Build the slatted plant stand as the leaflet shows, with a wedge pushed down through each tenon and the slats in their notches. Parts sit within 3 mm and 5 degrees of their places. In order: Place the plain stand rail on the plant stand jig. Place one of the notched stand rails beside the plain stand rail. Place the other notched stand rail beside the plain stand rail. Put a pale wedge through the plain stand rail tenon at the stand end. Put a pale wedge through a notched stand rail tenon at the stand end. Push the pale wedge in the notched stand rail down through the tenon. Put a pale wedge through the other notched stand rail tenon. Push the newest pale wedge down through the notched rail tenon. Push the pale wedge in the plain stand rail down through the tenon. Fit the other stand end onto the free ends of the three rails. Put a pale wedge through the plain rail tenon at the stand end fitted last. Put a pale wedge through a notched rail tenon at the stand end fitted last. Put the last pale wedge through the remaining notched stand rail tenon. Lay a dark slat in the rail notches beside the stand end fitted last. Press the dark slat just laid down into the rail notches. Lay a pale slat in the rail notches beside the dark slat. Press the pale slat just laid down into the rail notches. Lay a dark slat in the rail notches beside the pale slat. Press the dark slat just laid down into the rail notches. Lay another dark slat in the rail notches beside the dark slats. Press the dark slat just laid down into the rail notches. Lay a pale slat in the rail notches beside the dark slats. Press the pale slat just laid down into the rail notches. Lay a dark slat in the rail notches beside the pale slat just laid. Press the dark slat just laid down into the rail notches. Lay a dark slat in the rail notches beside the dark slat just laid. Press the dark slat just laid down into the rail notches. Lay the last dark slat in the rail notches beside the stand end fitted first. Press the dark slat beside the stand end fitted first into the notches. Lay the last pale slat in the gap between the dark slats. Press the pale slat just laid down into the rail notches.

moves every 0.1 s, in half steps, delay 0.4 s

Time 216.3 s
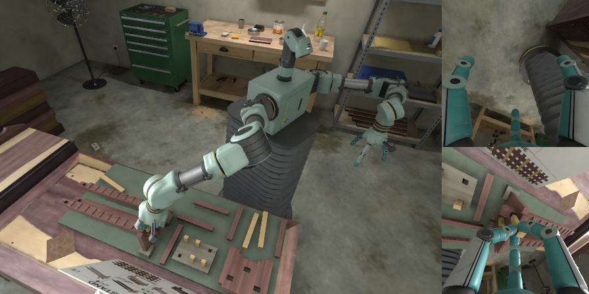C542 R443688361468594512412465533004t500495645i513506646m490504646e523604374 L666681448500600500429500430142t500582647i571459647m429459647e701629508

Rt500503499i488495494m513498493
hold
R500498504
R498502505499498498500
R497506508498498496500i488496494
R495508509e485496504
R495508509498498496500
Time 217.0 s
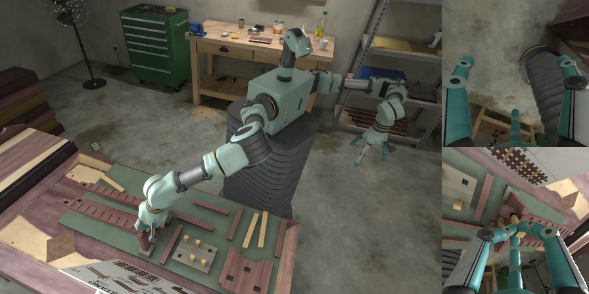C542 R443688361467594512412465533004t500494645i513506646m490505646e523604374 L666681448500600500429500430142t500582647i571459647m429459647e701629508

R496506506
R498506505499498498500
R499506503
R499506503
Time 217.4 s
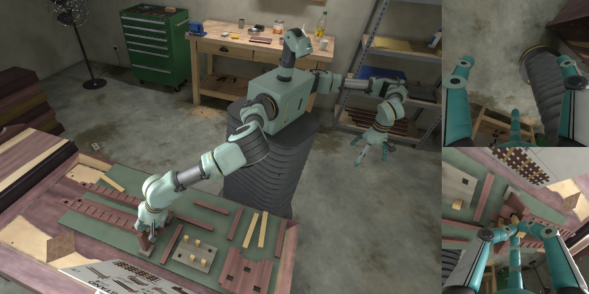C542 R442690362469594511411467532004t500495645i513506646m490505646e520604375 L666681448500600500429500430142t500582647i571459647m429459647e701629508

R500506504
R500504504
R502502504
hold
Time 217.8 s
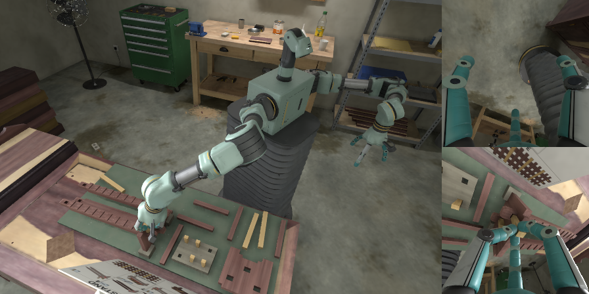C542 R442692362470595510411468532004t500495645i513506646m490505646e519604375 L666681448500600500429500430142t500582647i571459647m429459647e701629508

hold
Ri487496494
Rm514497493
R499498503t500505497i485495492m516496491
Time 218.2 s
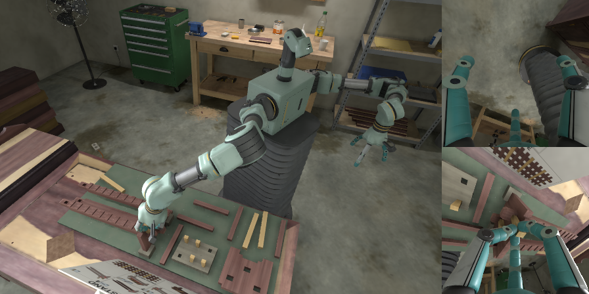C542 R442693362470595510411468532004t500495645i513506646m490505646e519605375 L666681448500600500429500430142t500582647i571459647m429459647e701629508

R499504503t500514491i475489483m526490481
R499512503t500523483i465483470m536484468
R499516503i464483469m536483467
R498516505498500501500t500516489i470487477m530486476
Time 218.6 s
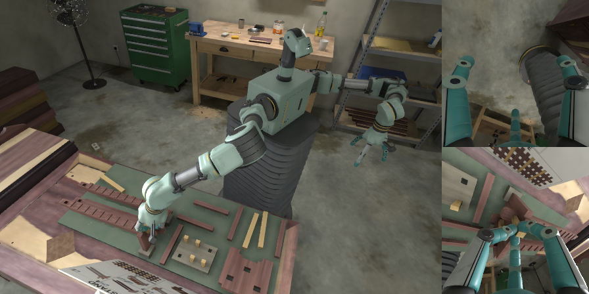C542 R442693362470595510411468532004t500495645i513506646m490505646e519605375 L666681448500600500429500430142t500582647i571459647m429459647e701629508

Rt500504498i488497494m512497493
R494508507t500496502i501504501m499503501
Rt500489503i505506502m496506502
Rt500484503i507508502m495507501
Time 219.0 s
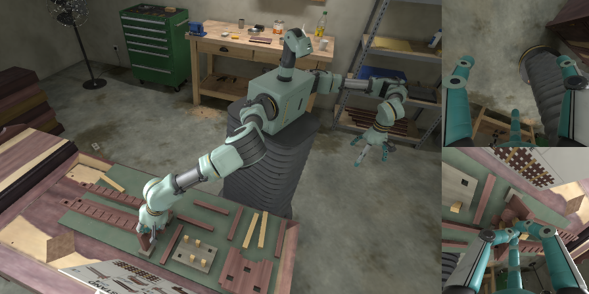C542 R442695362470595510411468532000t500500642i511501644m491501644e519606374 L666681448500600500429500430142t500582647i571459647m429459647e701629508

Rt500485503i506508502m496506501
Ri504505501m496504501
Ri503505501m497504501
R499496503i503505501m497504501
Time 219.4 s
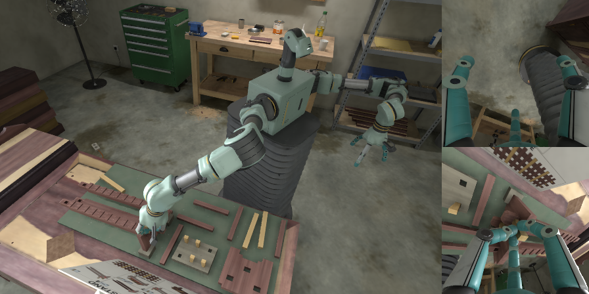C542 R441696362470595510411468532012t500489645i516506646m487506646e518606374 L666681447500600500429500430142t500582647i571459647m429459647e701629508

R495482504501500502500m497504501
R490466507502502506500i502504501
R480454509506502513500i502504502m498504501
R473452509509504520500i499500501m500501500
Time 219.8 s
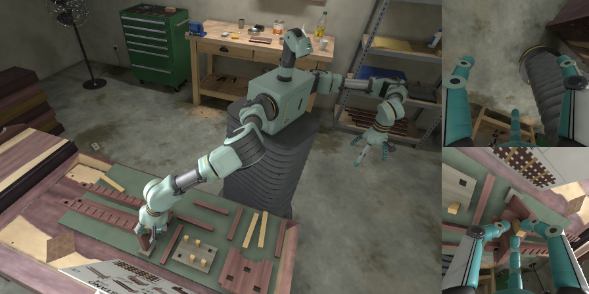C542 R442696362470595510411468532023t500481646i518510646m484508646e518606374 L666681448500600500429500430142t500582647i571459647m429459647e701629508

R473470509509504520500i497497500m501499500
R480492509507502517500m501498500
R488510507504502509500
R495518504
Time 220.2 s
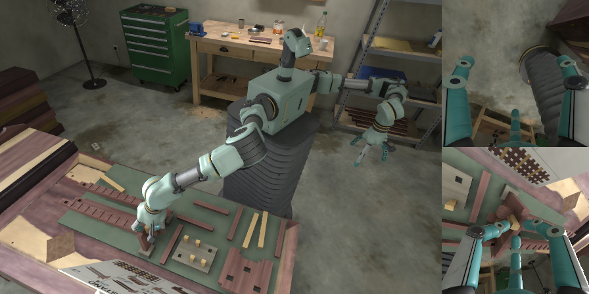C542 R439690363465593512413462532027t500481646i520513647m482512647e521606374 L666681448500600500429500430142t500582647i571459647m429459647e701629508

R497516503
R500516504t500498501
R500516504
R500518504t500495503e497506499
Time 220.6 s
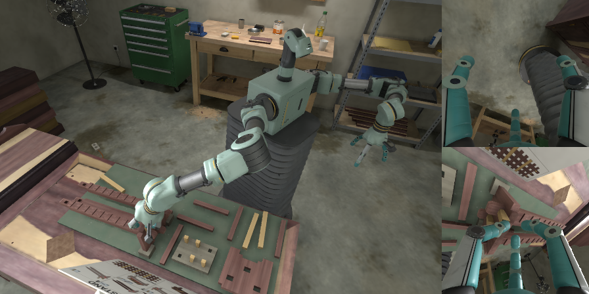C542 R436690364458589516417455532022t500482646i517510647m483510647e523610372 L666681447500600500429500430142t500582647i571459647m429459647e701629508

R499518503t500494503
R499518503t500492504
Rt500490504
Rt500489504
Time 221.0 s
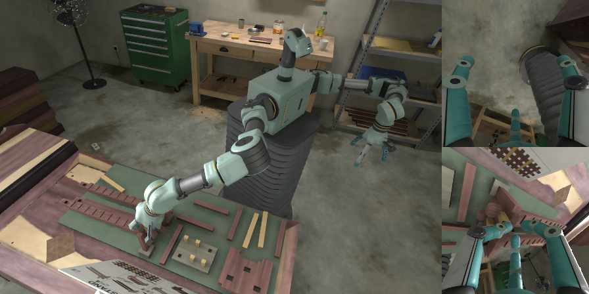C542 R436692364458589516417455532020t500485644i517510647m483510647e523612372 L666681448500600500429500430142t500582647i571459647m429459647e701629508

Rt500488505
Rt500487505
Rt500485506
Rt500484506
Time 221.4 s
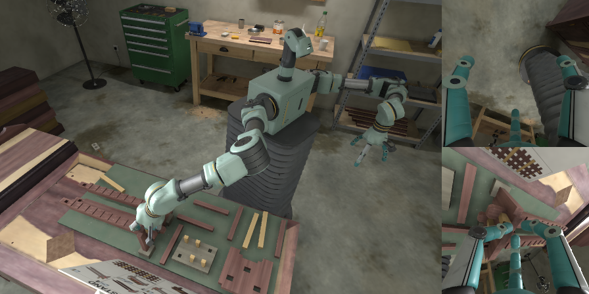C542 R437693364458589516417455532019t500486644i517510647m483510647e522612372 L666681448500600500429500430142t500582647i571459647m429459647e701629508

Rt500483506
Rt500484505
hold
Rt500486505
R501508502
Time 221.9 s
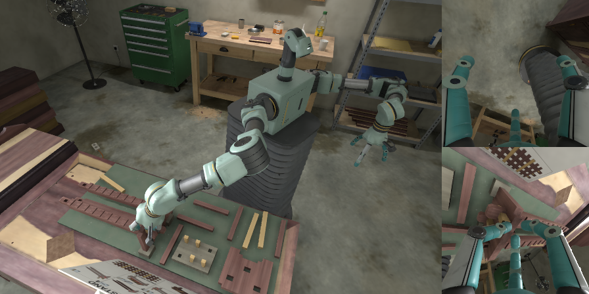C542 R436694364458589516417455532022t500483646i517510647m483510647e522612372 L666681448500600500429500430142t500582647i571459647m429459647e701629508

R505502502t500485505
R517490499t500485504
R536484498498500496500
R563492499498500494500
R589510505496500491500t500496501
R614536512494500487500t500509498e564476503
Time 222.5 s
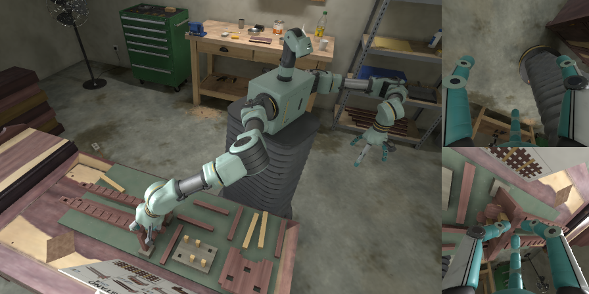C542 R436693364457589516417455532023t500481647i517510647m483510647e523612372 L666681448500600500429500430142t500582647i571459647m429459647e701629508

R629556516494500485500t500512497e565478505
R633570517495500483500t500509497
R621570513496500485500
R595564509497500488500t500502499
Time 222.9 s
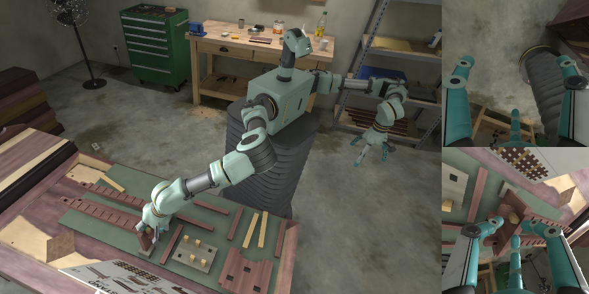C542 R447694363461591515415458532031t500469650i517510647m483510647e531608372 L666681447500600500429500430142t500582647i571459647m429459647e701629508

R566554506497500493500
R537542504498500494500
R517528504
hold
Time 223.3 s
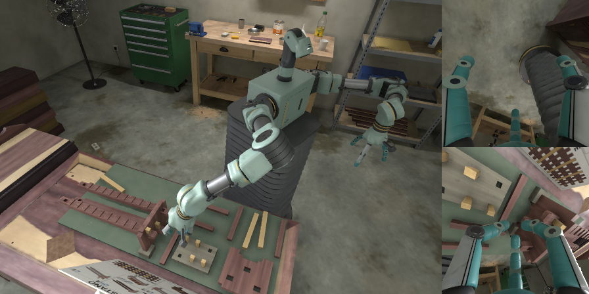C542 R468705365468594512412466534024t500480647i517510647m483510647e540606373 L666681448500600500429500430142t500582647i571459647m429459647e701629508

R499504503
hold
hold
hold
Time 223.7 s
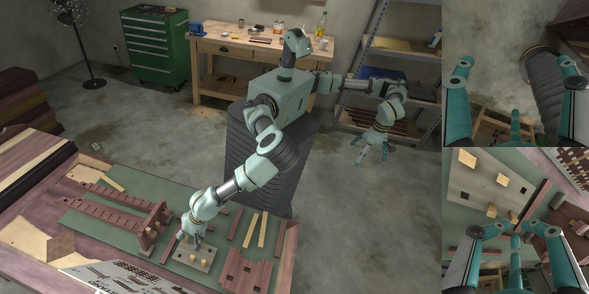C542 R475712366471595511411469534023t500480646i517510647m483510647e541608372 L666681447500600500429500430142t500582647i571459647m429459647e701629508

R501510502501500502500
R500522500503498501500
R500532500e496530491
R498532501
R499528503
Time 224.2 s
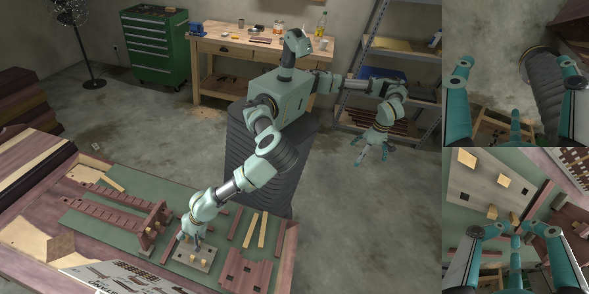C542 R474713366471595511411469534023t500480646i517510647m483510647e540608372 L666681448500600500429500430142t500582647i571459647m429459647e701629508

R500520504
R502512504
Rt500496502
Rt500500502i495497500m505497500
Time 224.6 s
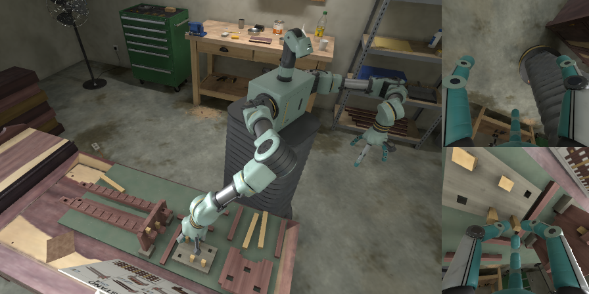C542 R474718365471595512411468533023t500480646i517510647m483510647e539613371 L666681447500600500429500430142t500582647i571459647m429459647e701629508

Rt500500502
Rt500500502i495497499m505497499
Rt500500502i495497499m505497499
Rt500500503i499499500m501500500
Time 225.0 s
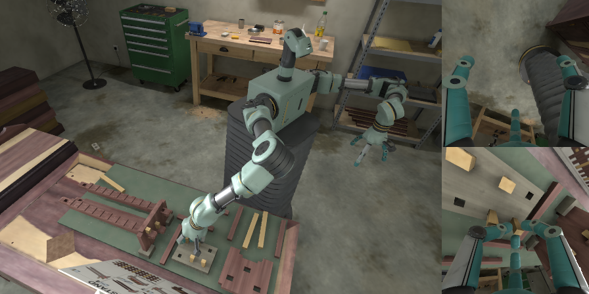C542 R474719365471595511411469533019t500486644i517510647m483510647e538613370 L666681448500600500429500430142t500582647i571459647m429459647e701629508

Rt500501502
Rt500502501
Rt500503501
Rt500499500i496498498m504498498
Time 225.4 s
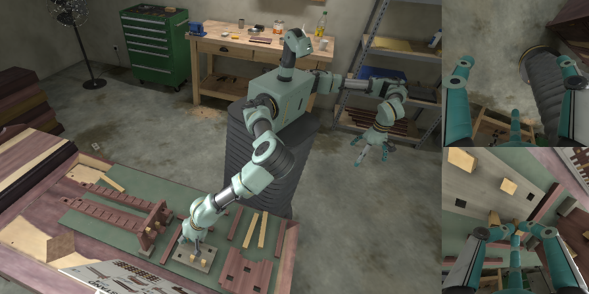C542 R475720365471595511411469533009t500491645i513507647m487506647e538613370 L666681448500600500429500430142t500582647i571459647m429459647e701629508

Rt500501498i492496496m508495496
Rt500504496i488494493m512493493
Rt500505497m512494494
hold
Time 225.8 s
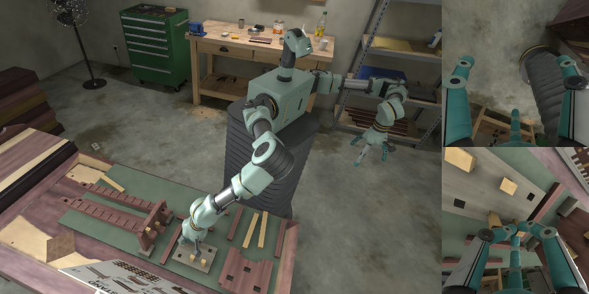C542 R474721365471595512411469533007t500495646i513507647m487507647e538614370 L666681447500600500429500430142t500582647i571459647m429459647e701629508

Ri489496495m511496495
hold
hold
R499482503
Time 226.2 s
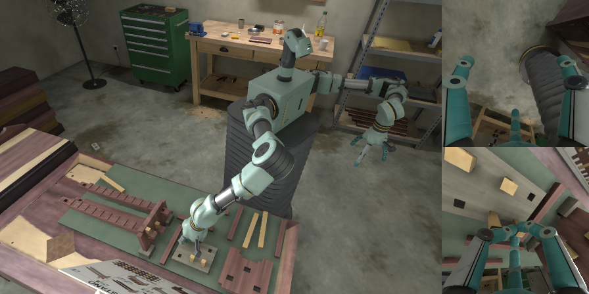C542 R475721365471595512411469533004t500495644i511505646m488505646e538614370 L666681448500600500429500430142t500582647i571459647m429459647e701629508

R499466503
R499454503
R498452505
R490450513
R481442521501500502500
R466422532e493450518
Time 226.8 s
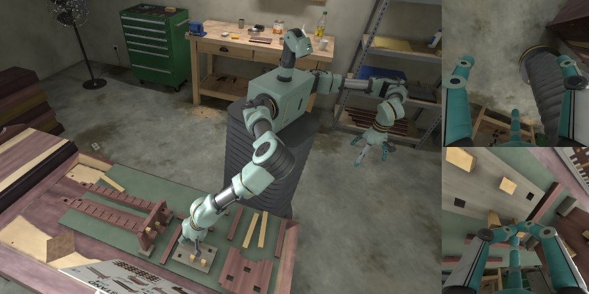C542 R474718365471595512411469533004t500495644i511505646m488505646e540611371 L666681447500600500429500430142t500582647i571459647m429459647e701629508

R454404544501500502500e487436525
R438390557499502503500e474428531
R426388567500502504500e470432532
R426400567
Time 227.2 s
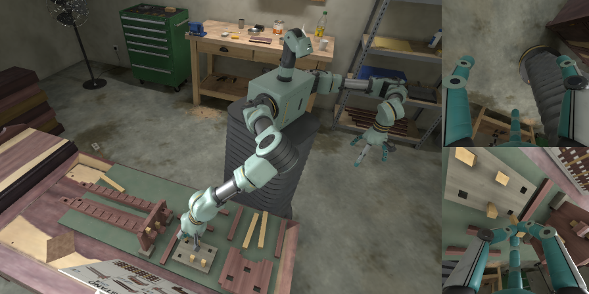C542 R473710367470595512411468533004t500495644i511505646m488505646e540606373 L666681448500600500429500430142t500582647i571459647m429459647e701629508

R435418561502500504500
R447444549
R459466537
R472494527501500502500i489495494m512496494
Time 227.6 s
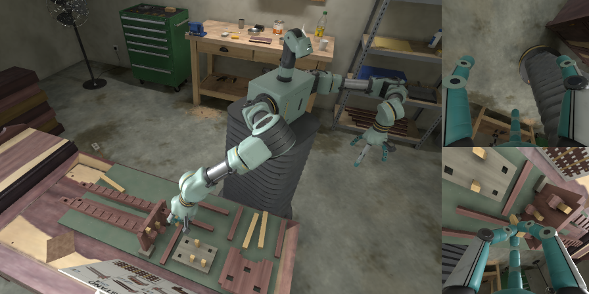C542 R462692375469594512412467533004t500495644i511505646m488505646e535593379 L666681448500600500429500430142t500582647i571459647m429459647e701629508

R482514519
R488524514
R494524507
R498516505
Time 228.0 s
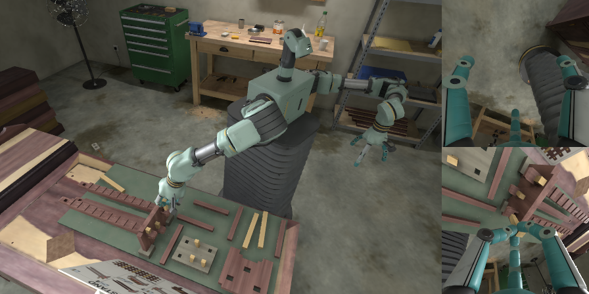C542 R454684383468594512412466533004t500495644i511505646m488505646e530589381 L666681448500600500429500430142t500582647i571459647m429459647e701629508

hold
hold
hold
hold
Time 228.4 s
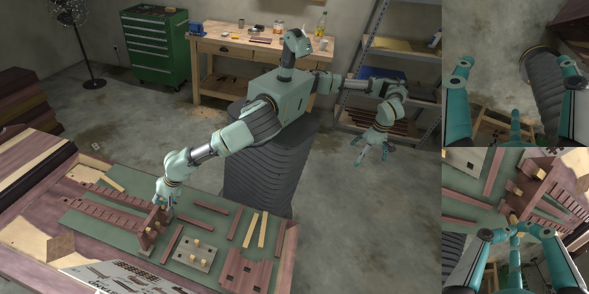C542 R452687385468594512412465533004t500495644i512504646m488505646e527591380 L666681447500600500429500430142t500582647i571459647m429459647e701629508

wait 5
R500500504499502503500
R498504505
R496508506500504504500
R493508505500504504500
R495508504
